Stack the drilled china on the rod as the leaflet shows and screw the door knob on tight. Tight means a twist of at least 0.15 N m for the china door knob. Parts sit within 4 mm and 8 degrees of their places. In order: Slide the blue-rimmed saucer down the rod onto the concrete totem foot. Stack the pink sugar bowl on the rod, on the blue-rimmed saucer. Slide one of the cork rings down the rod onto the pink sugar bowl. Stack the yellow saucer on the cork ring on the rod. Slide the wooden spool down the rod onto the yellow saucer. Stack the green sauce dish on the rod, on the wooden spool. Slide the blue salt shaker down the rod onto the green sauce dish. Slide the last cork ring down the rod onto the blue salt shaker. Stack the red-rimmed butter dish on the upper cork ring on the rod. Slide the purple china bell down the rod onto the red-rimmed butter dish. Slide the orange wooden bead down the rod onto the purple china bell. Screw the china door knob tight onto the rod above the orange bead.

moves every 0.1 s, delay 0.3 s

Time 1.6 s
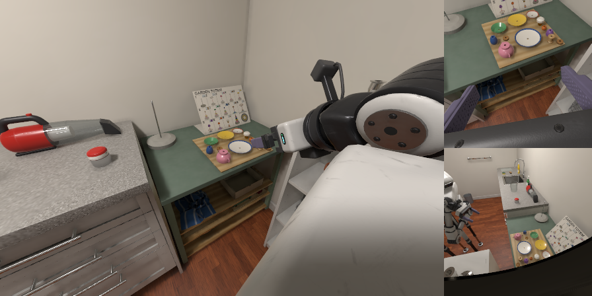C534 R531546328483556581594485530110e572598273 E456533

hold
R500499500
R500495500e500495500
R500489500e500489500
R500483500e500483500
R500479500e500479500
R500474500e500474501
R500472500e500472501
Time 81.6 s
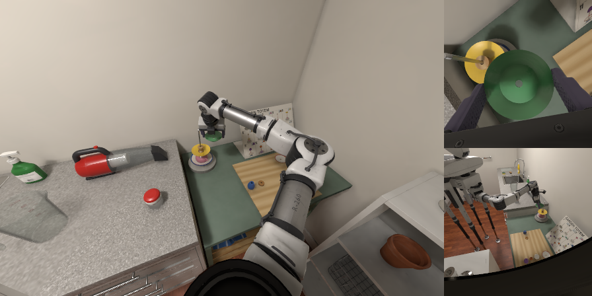C541 R484610401502591540600498498086e553567319 E514540

hold
hold
hold
hold
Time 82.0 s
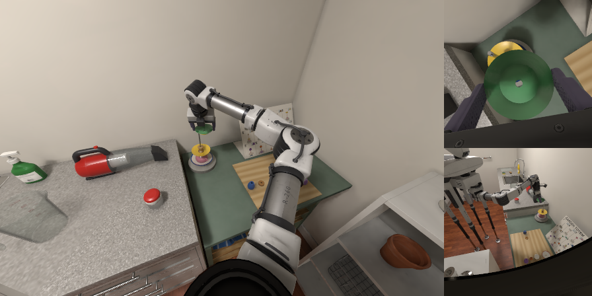C541 R475602402501591541600498502086e546563323 E514540

R496500507
R492501513
R487502519
R484502522500500500500
R483502523
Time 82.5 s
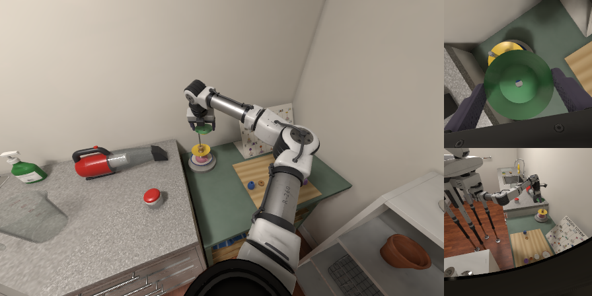C541 R474602404500591541600499502086e543563324 E514540

R485503522
R490506516
R495508509
R498508503
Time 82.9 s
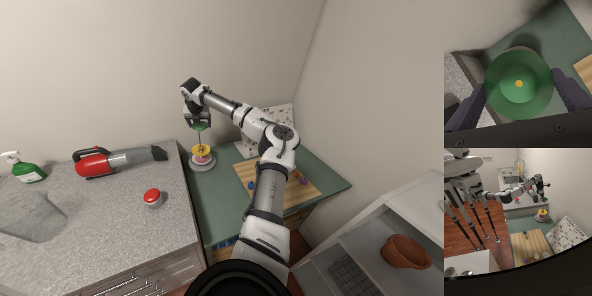C541 R468603411500591540600499502086e535564328 E514540

R499507501e500500500
R500507500
R500509500
R500515499
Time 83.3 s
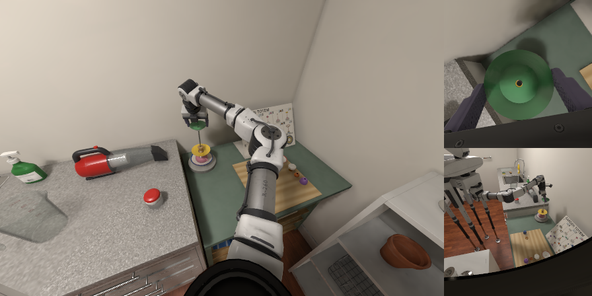C541 R465605416500591541600499502086e530566330 E514540

R500523500
R501531500
R500537500
R500540499e503517501
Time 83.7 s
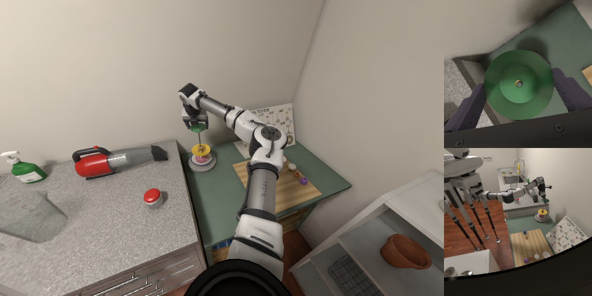C541 R465611415500591541600499502086e531569330 E514540

R500539500e503516500
R500534500e502515500
R499528499
R499519500
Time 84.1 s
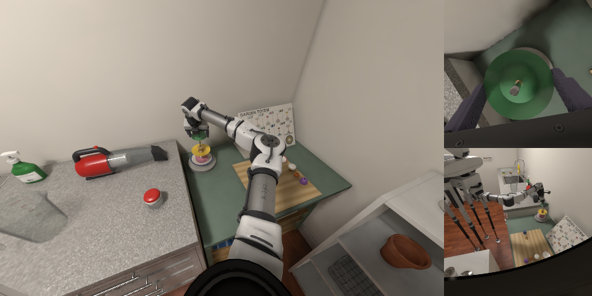C541 R465626416501591541600499502086e533576330 E514540

R500512500
hold
hold
hold
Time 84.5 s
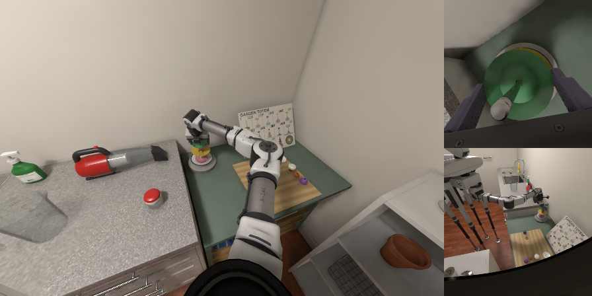C541 R465637416500591541600499502086e533581331 E514540

R500501500499500500511
hold
R500501500500500500500
hold
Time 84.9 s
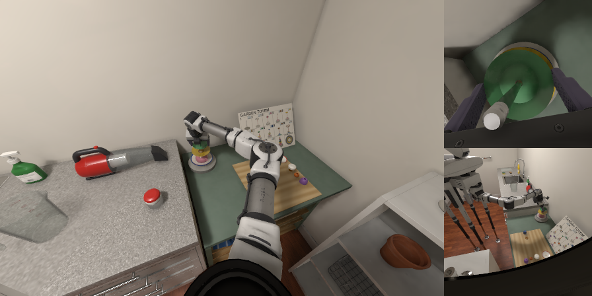C541 R465638416500591541600499502086e533582331 E514540

hold
hold
R500492493
R502486485500500500463
R510483477500501500500
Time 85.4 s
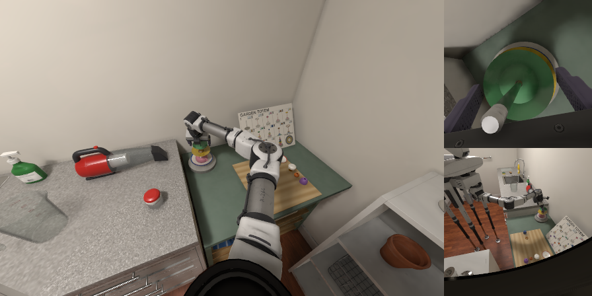C541 R465638416500591541600499502097e533582331 E514540

R521486473500502500500
R533493472500504500500e537492482
R542501473500505500500e542495477
R547507473500505500500e544499473
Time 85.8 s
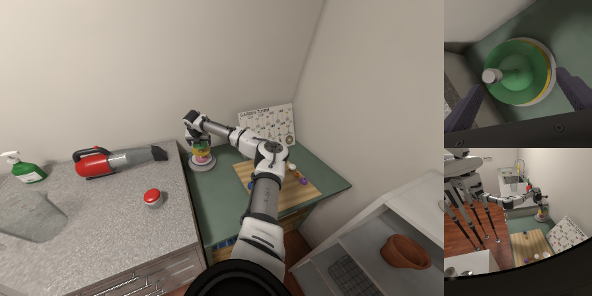C541 R468633409501591541600499501085e541579327 E514540

R547509473500505500500e541502472
R547512473500505500500e539505470
R546513474500505500500e537505468
R545515475500505500500e534505467
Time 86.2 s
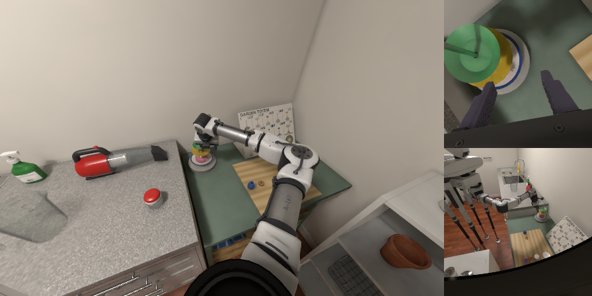C541 R485633398503591542600499495060e558578317 E514540

R544518474500505499500e531508467
R544518475500505499500e529509465
R544520475500505500500e527507464
R543523476500505500500
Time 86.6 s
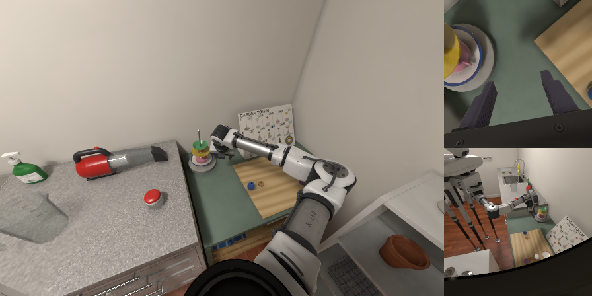C541 R504639388506590542599499488060e573581304 E514540

R542523477500505500500
R539524477500505500500
R536523479501504500500
R528518484501503500500
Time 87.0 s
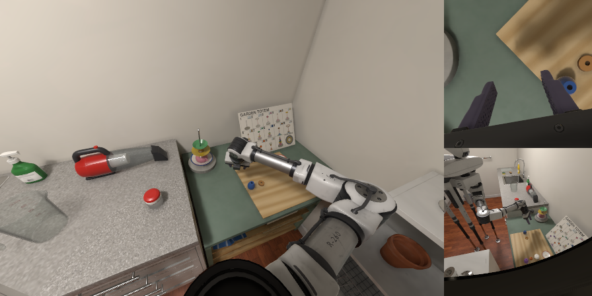C541 R522647378509590542598499481060e584584289 E514540

R519512489500502500500
R509506494
R503502498
hold
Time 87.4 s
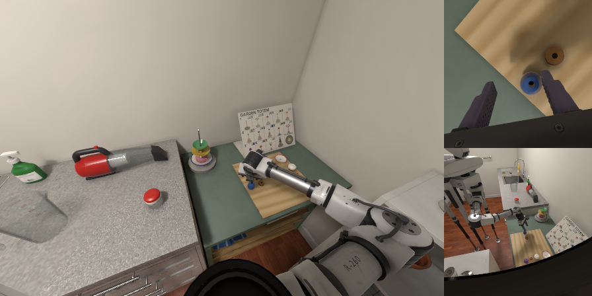C541 R535655371511590543597499476060e588588279 E514540

hold
R500508500
R501517500
R500522500
R500522500
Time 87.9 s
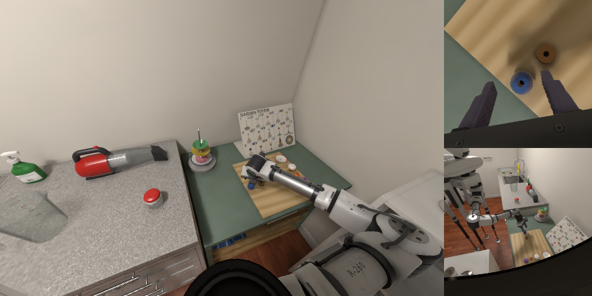C541 R538657370512590542597499475060e589589277 E514540

R500521500
R500518500500500500460
R500512500500500500460
R500506500500500500460
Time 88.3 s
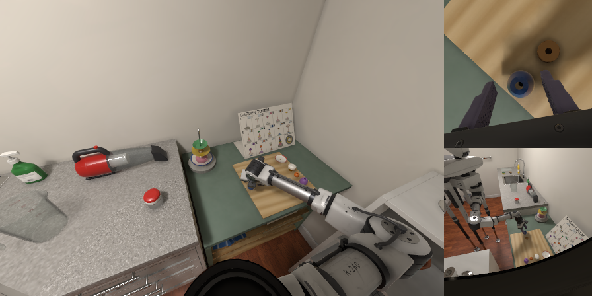C541 R538666370512590542597499475060e588594277 E514540

hold
R500500500500500500460
R500500500500500500460
hold
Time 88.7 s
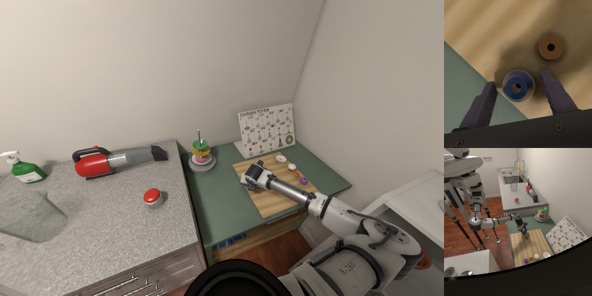C541 R538670370512590542597499475045e588596277 E514540

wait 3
R500491500
R499482500
R496471503
R490465506500499500500e499477509
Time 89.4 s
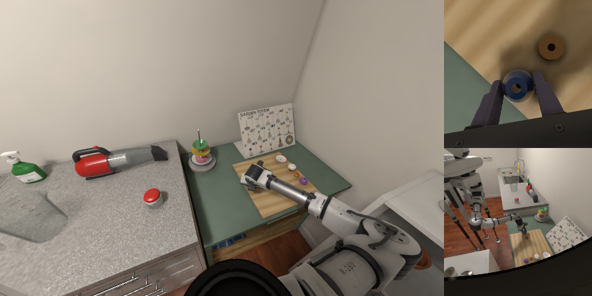C541 R538670370512590542597499475040e588596277 E514540

R480463513500497500500
R470464519500496500500
R464467523500496500500
R462467523500496500500
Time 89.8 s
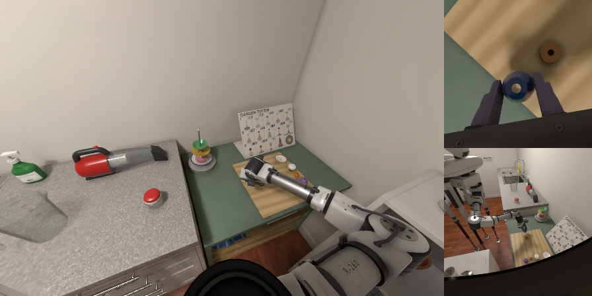C541 R535658371511590542597499476040e587587281 E514540

R462467523500496500500
R462467523500495500500
R462468524500495500500
R462468523501495500500
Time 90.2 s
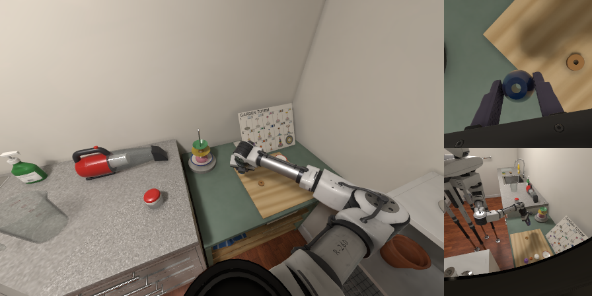C541 R522646379509590543598499481040e582583291 E514540

R462468523501496500500e473482529
R463467523500496500500e471481528
R462467523500495500500e469483527
R462467523501495500500e468484525
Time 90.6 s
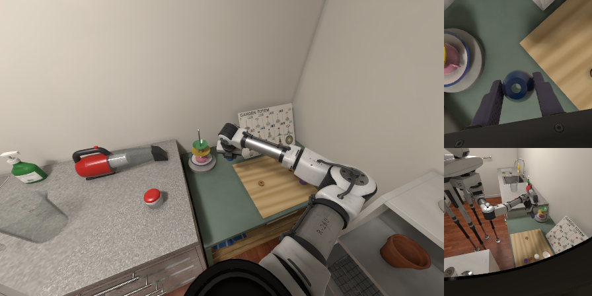C541 R504630389506590544599499489040e570575307 E514540

R463468523501496500500
R463468523500496500500
R464469523500495500500
R467471521500496500500
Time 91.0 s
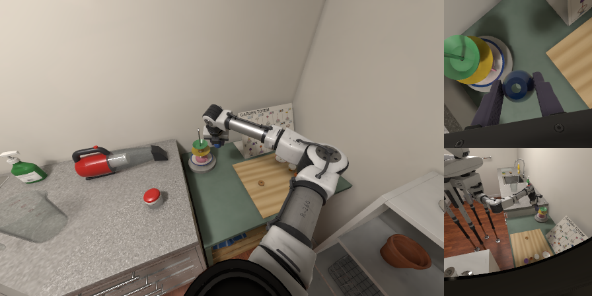C541 R490618397504590544600499494040e560570315 E514540

R474477516501497500500
R482484511501498500500
R491492506e491494503
hold
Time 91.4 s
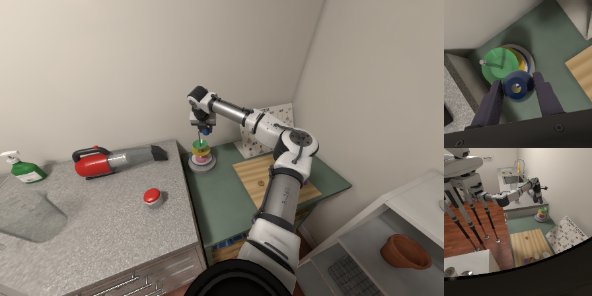C541 R474604407501590543600499501040e542564325 E514540

hold
hold
R496501505
R492502510
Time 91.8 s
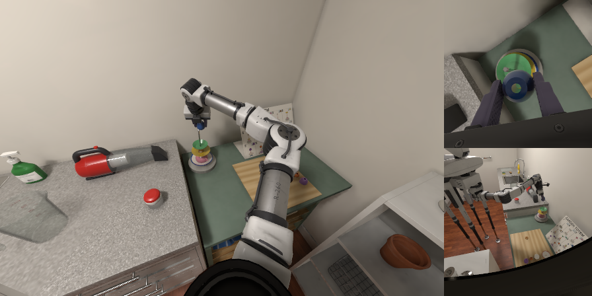C541 R470601409500590544600499502040e539563326 E514540

R489504515
R489505517
R492506513
R496508506
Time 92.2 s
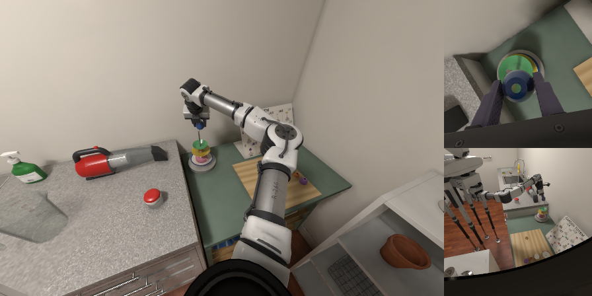C541 R468602412500590544600499502040e535564328 E514540

R499508502500500501500
R500508500
R500508500
R500509500
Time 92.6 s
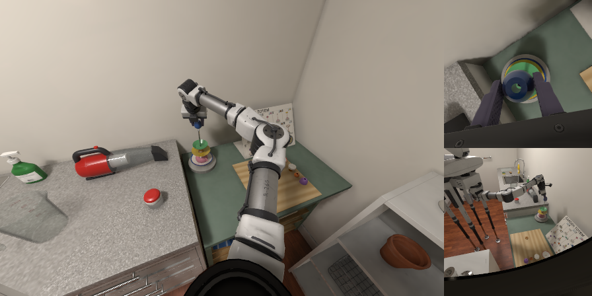C541 R465604416500590544600499502040e532565329 E514540

R500515500
R500522500e501506501
R500530500
R500534500
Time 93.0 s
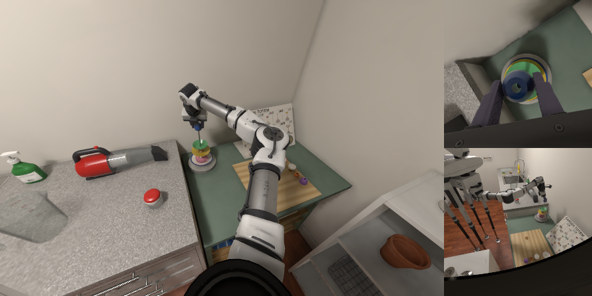C541 R465608416500590544600499502040e532567330 E514540

R500538499
R500538499
R500533500
R500526500
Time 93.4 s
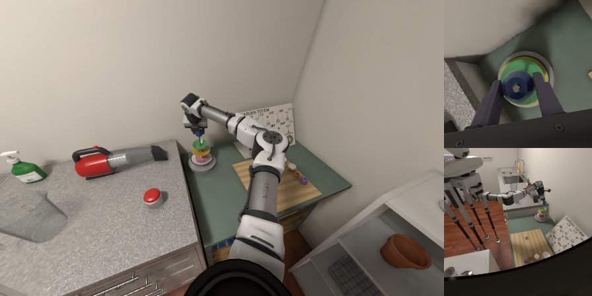C541 R465621416500590544600499502040e533574330 E514540

R500518500e499505501
R500511500e500501500
R500505500e500500500
Re500501500
